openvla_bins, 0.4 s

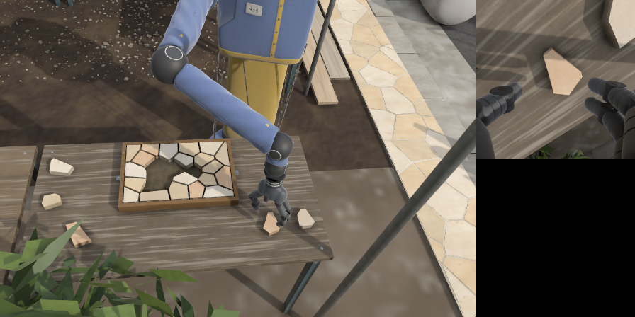R 117 209 1480, -4 70 71, 83 41 -37, 88, tips 0 -57 176, 15 54 178, -15 53 178. Base. Camera 1369, 9 -61 -79

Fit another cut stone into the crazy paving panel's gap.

140 145 139 148 141 154 144 128 127 128 128 130 128 128 130 128 128 128 128
